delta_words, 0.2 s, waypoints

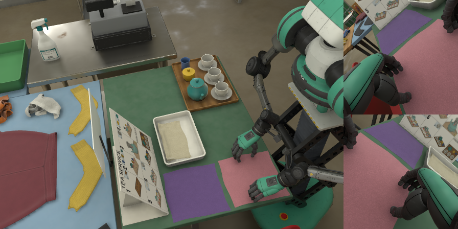R 242 1259 882, -1 99 -11, -95 -4 -31, 53, tips 15 13 125, 21 81 125, 4 81 125, -13 82 122, -27 84 109. L 279 1260 703, -7 99 8, 100 6 7, 54, tips 15 -12 124, 21 -81 125, 4 -81 125, -12 -82 121, -27 -84 109. Base. Camera 1282, -5 73 68, 100 7 0

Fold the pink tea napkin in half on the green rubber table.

R down 2t500500500i500500500m500501500r500500500l500499500 L down 2 close 1t500500500i500500500m500500500r500500500l500500500 B500500500
